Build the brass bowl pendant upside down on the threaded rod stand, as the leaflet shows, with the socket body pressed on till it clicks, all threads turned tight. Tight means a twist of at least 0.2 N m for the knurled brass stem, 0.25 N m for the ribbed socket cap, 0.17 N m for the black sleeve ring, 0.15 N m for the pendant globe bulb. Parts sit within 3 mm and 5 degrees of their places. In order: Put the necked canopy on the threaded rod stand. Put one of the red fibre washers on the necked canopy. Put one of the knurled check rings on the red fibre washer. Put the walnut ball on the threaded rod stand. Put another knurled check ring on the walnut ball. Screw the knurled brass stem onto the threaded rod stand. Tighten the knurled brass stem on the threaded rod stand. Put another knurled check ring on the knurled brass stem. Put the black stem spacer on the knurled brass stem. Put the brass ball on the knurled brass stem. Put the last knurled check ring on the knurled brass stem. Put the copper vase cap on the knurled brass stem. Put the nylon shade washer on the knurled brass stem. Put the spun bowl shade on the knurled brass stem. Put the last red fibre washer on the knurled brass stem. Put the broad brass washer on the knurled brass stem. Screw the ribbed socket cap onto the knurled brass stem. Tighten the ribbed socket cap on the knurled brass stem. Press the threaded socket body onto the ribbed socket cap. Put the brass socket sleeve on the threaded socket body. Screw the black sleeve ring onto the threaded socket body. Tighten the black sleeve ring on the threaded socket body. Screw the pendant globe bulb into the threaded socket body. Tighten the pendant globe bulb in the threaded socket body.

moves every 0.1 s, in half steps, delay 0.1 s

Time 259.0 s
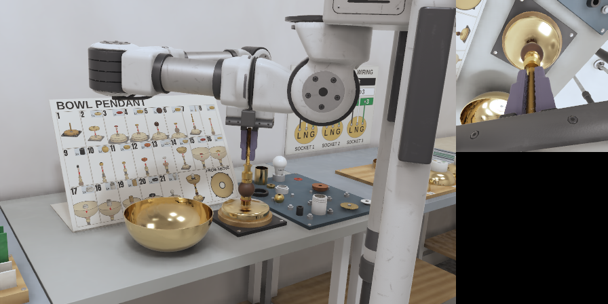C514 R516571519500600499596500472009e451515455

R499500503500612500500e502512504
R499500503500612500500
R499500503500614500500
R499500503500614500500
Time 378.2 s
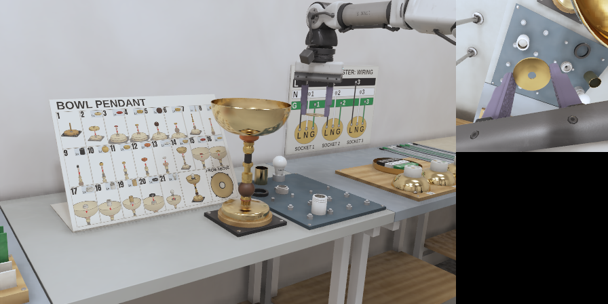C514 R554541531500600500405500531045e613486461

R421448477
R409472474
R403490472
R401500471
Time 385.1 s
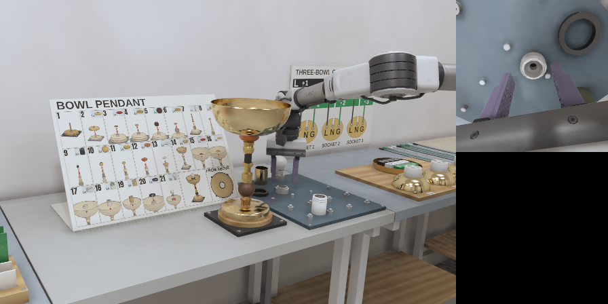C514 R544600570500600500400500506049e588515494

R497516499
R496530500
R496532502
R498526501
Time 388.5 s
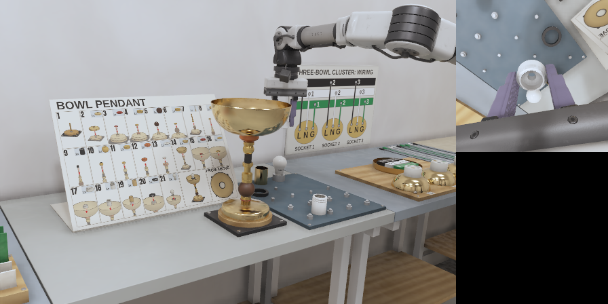C514 R540554563500600500400500491036e593492489

R467414443498492501500
R465418439498492501500
R460432432500490500500
R455450426500490500500
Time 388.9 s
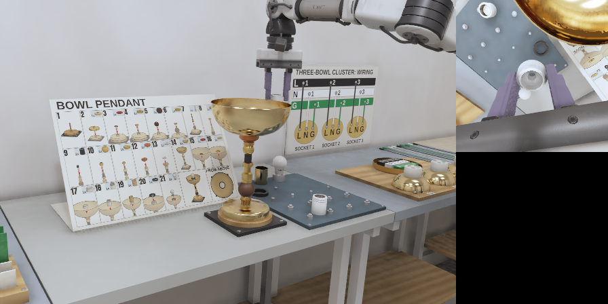C514 R532535550500600500401500484036e597485486

R451474417500490500500
R448492410498490501500
R446504406498490501500
R448514411500490500500
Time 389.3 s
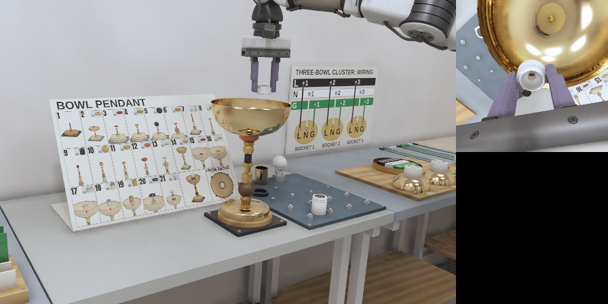C514 R522530532500600500403500477036e598484484

R465546437500492500500
R482576466
R492578488498498501500
R499558498
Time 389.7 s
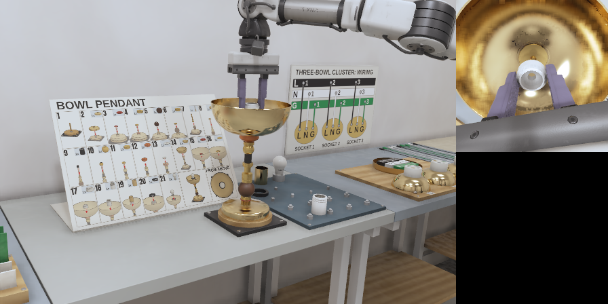C514 R515543520501600500404501472036e597492481

R501530502
hold
hold
R501502502
R501504502
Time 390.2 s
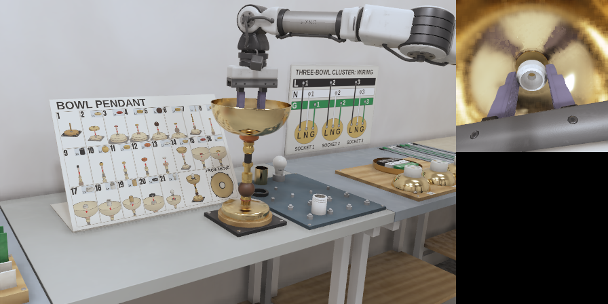C514 R515547520500600500404500472036e597493480

R500506500
R498508501
R498510501
R501512502
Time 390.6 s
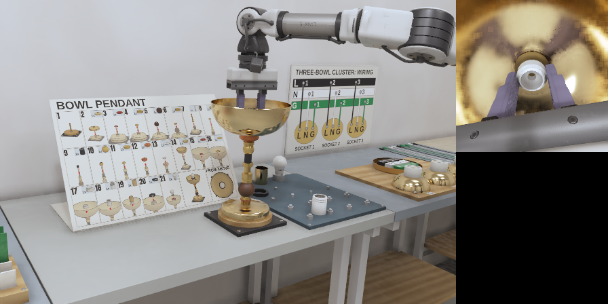C514 R515549520501600500404500472036e596494480

R501512502
R500510500
R500514500
R501514502
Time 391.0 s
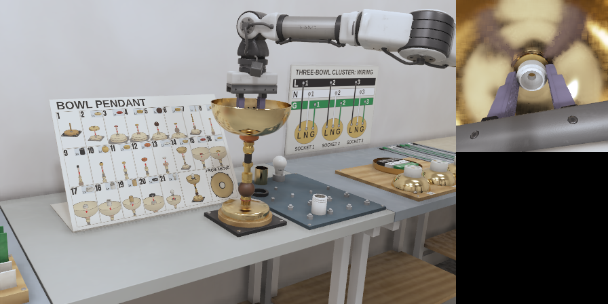C514 R515551520500600500404500472036e596495480

R501500502
hold
hold
hold
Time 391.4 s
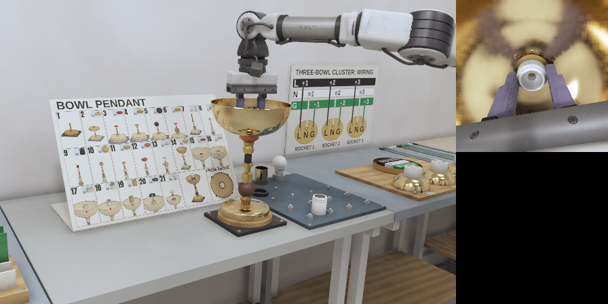C514 R515551520500600500404500472036e596495480

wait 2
R501500502502546499500
R501500502502592499500
R501500502502610499500
R501500502502610499500
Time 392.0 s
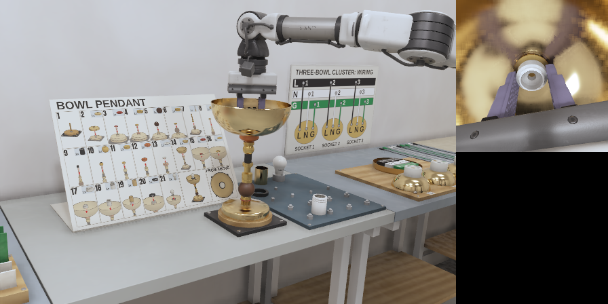C514 R515551520500600500400500505036e596496479

R499500503502610499500
R499500503502610499500
R499500503502610499500
R499500503502610499500
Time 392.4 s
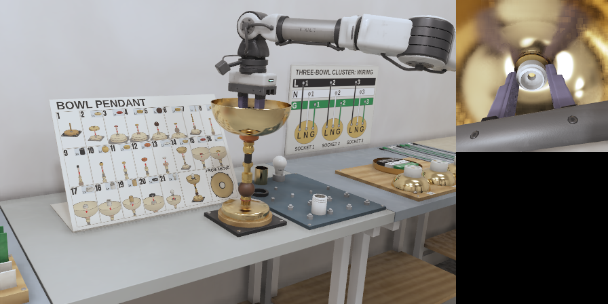C514 R515551520500600500435501576036e596498479

R499500503502610499500
R499500503500610500500
R497500503502610499500
R497500503502610499500
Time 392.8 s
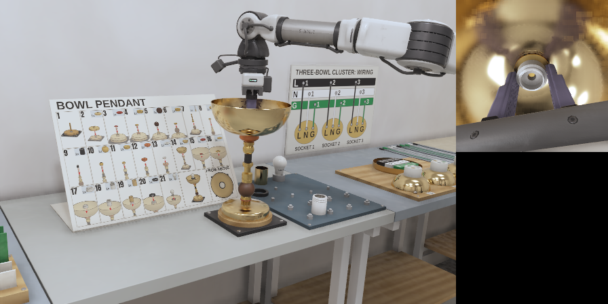C514 R515551520501600499511501599036e596499479

R497500503503610501500
R497500503503610501500
R498500505503610501500
R498500505502610499500
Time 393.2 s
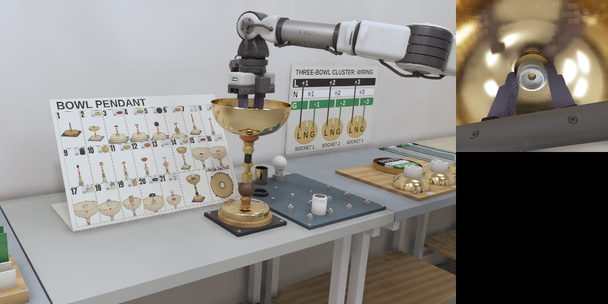C514 R515551520500600499580500560036e595501479

R498500505502610499500
R500500504504610498500
R500500504504610498500
R500500504502610499500
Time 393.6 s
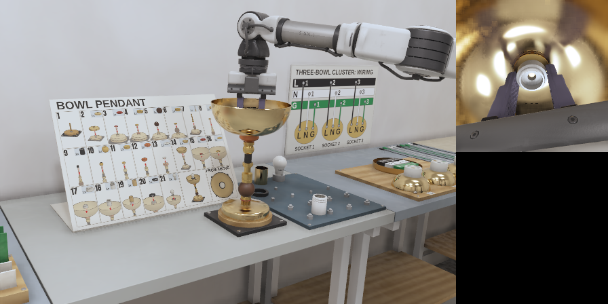C514 R515551520500600499596500472036e595503478

R500500504501612497500
R500500504501612497500
R500500504500610500500
R500500504500610500500
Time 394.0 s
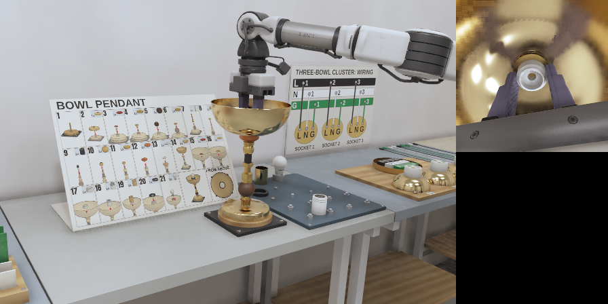C514 R515551520500600500545500411036e595504478

R500500504500610500500
R502500504502602499510
R501500502499564498508
R501500502499524498500
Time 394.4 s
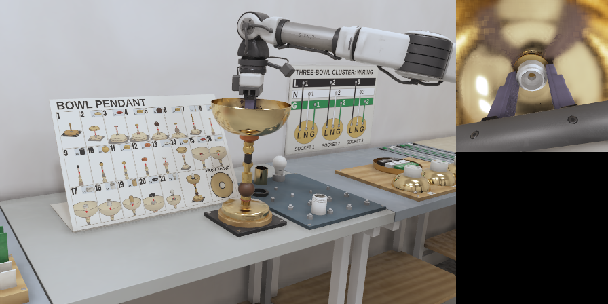C514 R515551520500600500477500403036e595504478

hold
hold
hold
R500498500500492500500
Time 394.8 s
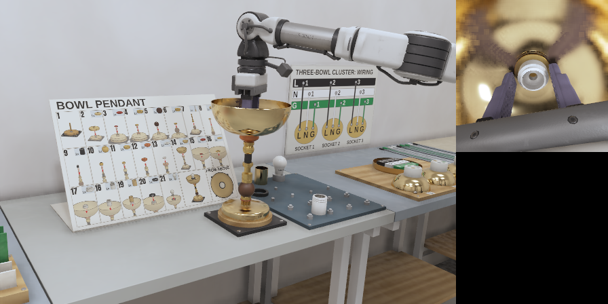C514 R515551520501600500467500406044e595504478

R500498500500454500500
R500500500500412500500
R500500500500392500500
R500500500500390500500
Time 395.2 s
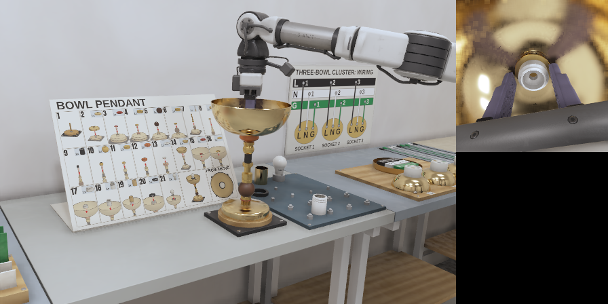C514 R515551520501600500511500401044e595504478

R500500500498390501500
R499500498498390501500
R500500500500388500500
R500500500500388500500
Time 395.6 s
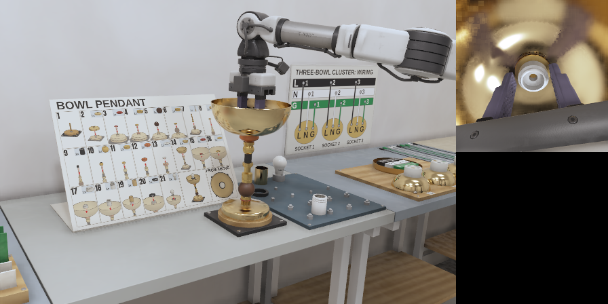C514 R515551520500600499574499432044e595503478

R500500500500390500500e498502501
R500500500500390500500
R500502500500388500500
R500500500498388501500
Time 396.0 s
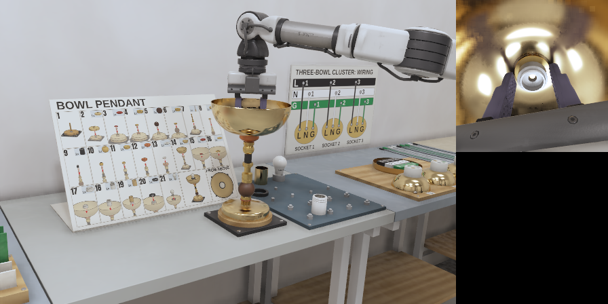C514 R515551520501600500598499520044e595502479

R500500500498390501500
R500500500500390500500
R500500500500390500500
R500500500500388500500
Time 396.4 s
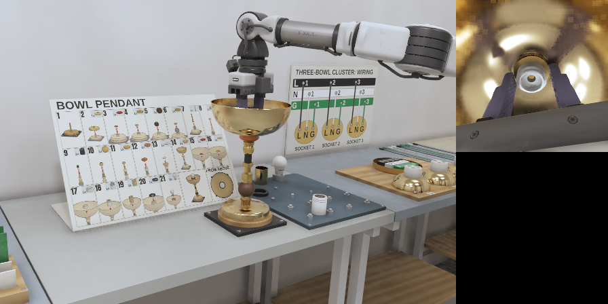C514 R515551520501600500560500580044e595501479

R501500502498388501500
R500500500498390501500
R500500500500390500500
R500500500500388500500
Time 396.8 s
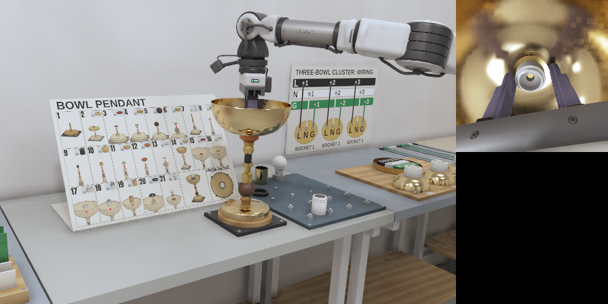C514 R515551520500600499481501598044e595499479

R500500500500388500500
R501500502500390500500
R500500500499390498500
R500500500497390499500
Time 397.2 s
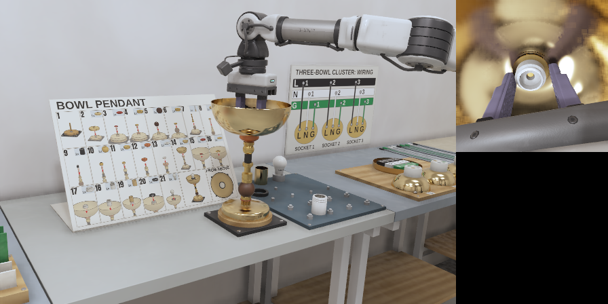C514 R515551520500600500415500552044e596497479

R500500500498390501500
R500502500498390501500
R500500500500388500500
R501500502500396500460
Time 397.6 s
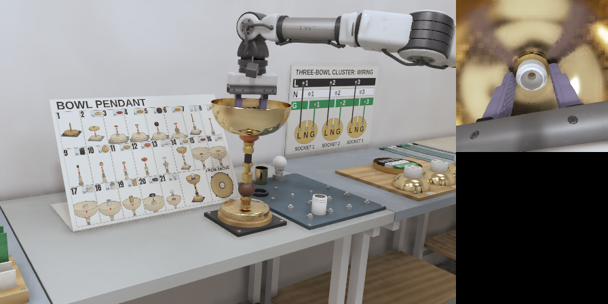C514 R515551520500600500404500472044e596495480

R501500497500434500460
R501500497500476500460
R501500497500496500500
R501500502500500500463
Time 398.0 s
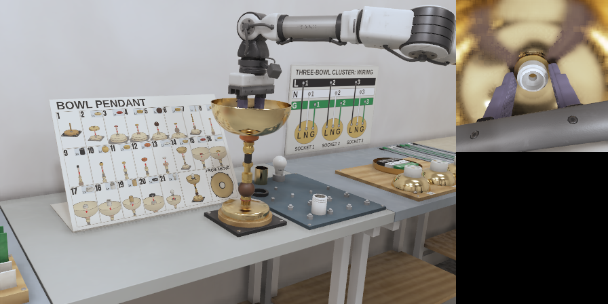C514 R515551520500600500429500429037e597493480

hold
hold
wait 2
R501500502500546500500
R501500502502592499500
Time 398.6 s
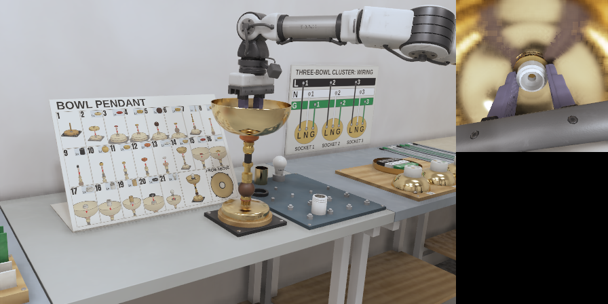C514 R515551520500600500427500432036e597493480

R501500502502610499500
R501500502502612499500
R501500502502612499500
R500500500502612499500
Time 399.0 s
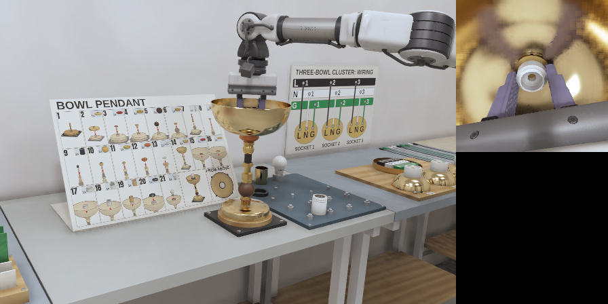C514 R515551520500600500401500516036e596496479

R500500500502612499500
R500498500502612499500
R500498500502610499500
R500498500500610500500
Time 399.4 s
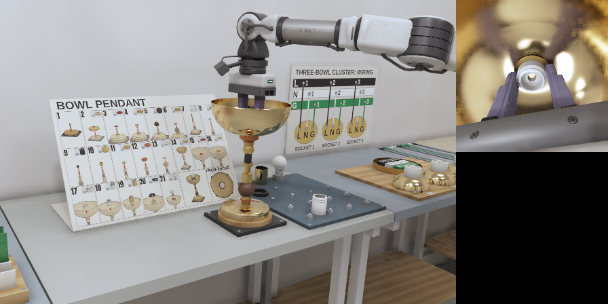C514 R515551520500600500438500578036e596498479

R500498500500610500500
R500498500500612500500
R500498500502612499500
R500498500502610499500
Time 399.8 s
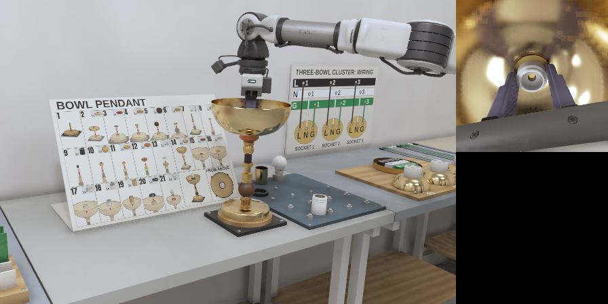C514 R515551520501600499526501597036e596500478

R500498500502610499500
R500498500502612499500
R500498500502612499500
R500498500502610499500
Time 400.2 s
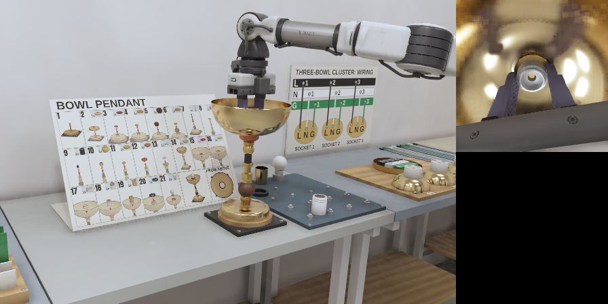C514 R515551520500600499584501555036e595501478

R500498500502610499500
R500498500502612499500
R500498500501612497500
R500498500501610497500
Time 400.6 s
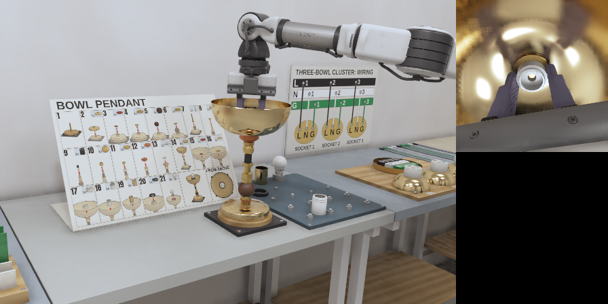C514 R515551520500600499597500475036e596502478

R500498500499610498500
R500498500499612498500
R500498500500612500500
R500498500500610500500
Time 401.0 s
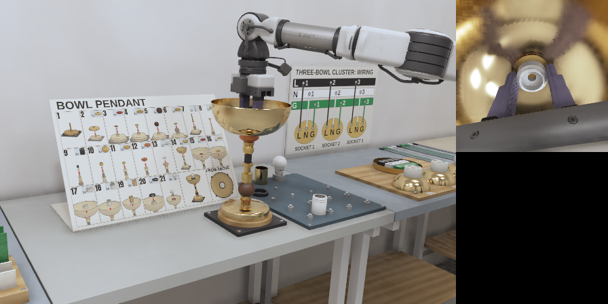C514 R515551520500600500547500412036e595503478

R500498500500610500500
R500498500500604500510
R500498500500566500508
R500498500500524500500
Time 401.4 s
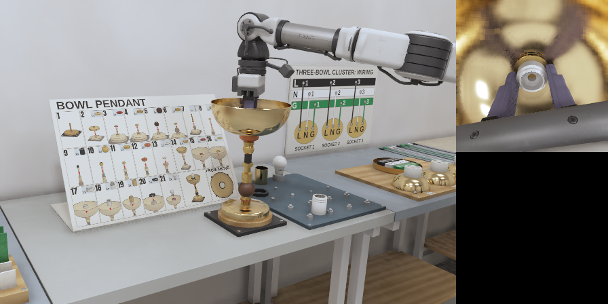C514 R515552520500600500473500404036e595504478

hold
hold
hold
R500500500500492500500
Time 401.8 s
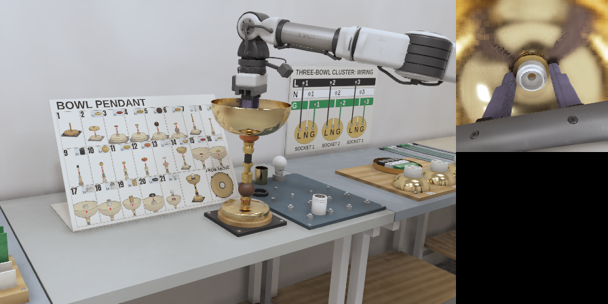C514 R515551520500600500468500405044e595504478

R500500500500454500500
R500500500500412500500
R500502500500392500500
R500502500500390500500e498504501
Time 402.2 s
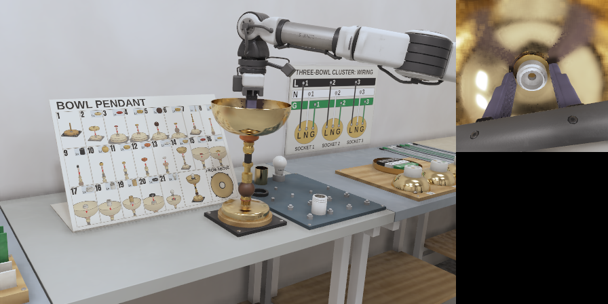C514 R515551520500600500512500401044e595504478

R500500500500390500500
R500500500500388500500
R500500500500388500500
R500500500500390500500
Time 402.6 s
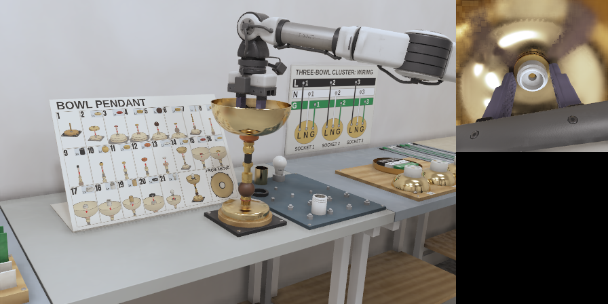C514 R515551520500600500582500442044e595504478

R500500500500390500500
R500500500500388500500
R500500500500388500500
R500500500500390500500
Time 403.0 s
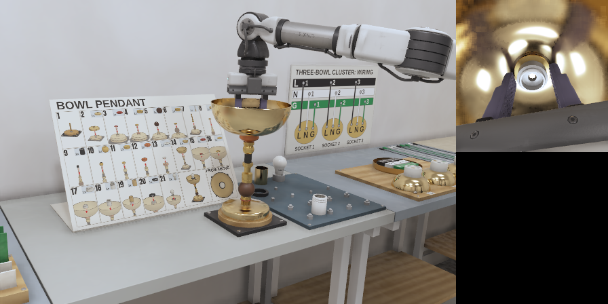C514 R515551520500600500598500522044e595503478

R500500500500390500500
R500500500500390500500
R500500500498390501500
R502500499497388499500
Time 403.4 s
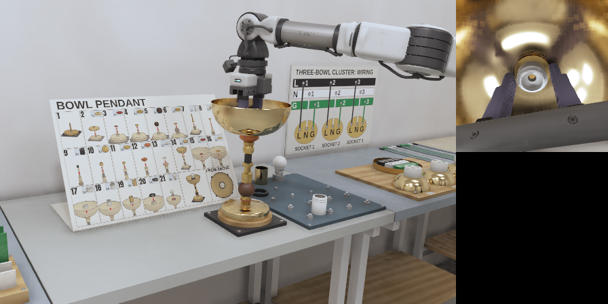C514 R515551520500600499541500591044e595501478

R501500502500388500500
R500500500500390500500
R500500500500390500500
R500500500500388500500
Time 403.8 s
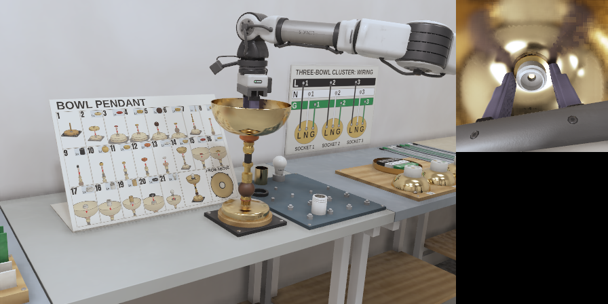C514 R515551520501600500460500592044e596499479

R500500500498388501500
R500500500498390501500
R501500502500390500500
R500500500500390500500
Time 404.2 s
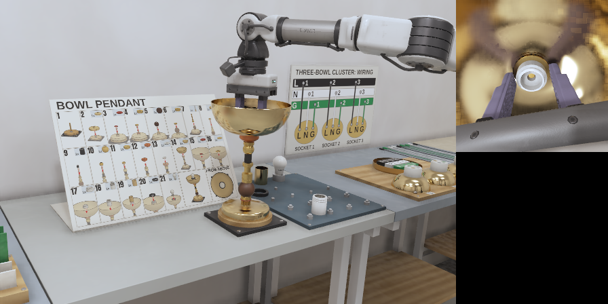C514 R515551520500600500405500532044e596497479

R500500500500390500500
R500500500499388498500
R500500500499388498500
R500500500498396501460
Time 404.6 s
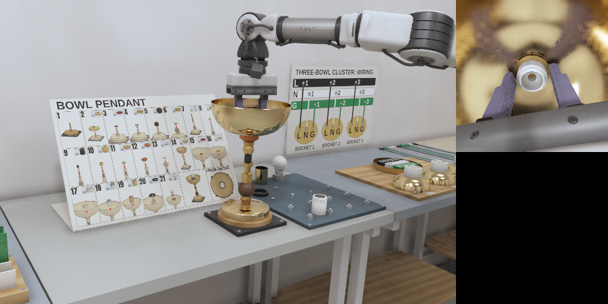C514 R515551520501600500408501461044e596495479

R500500500498434501460
R500500500500476500460
hold
R500500500500500500460
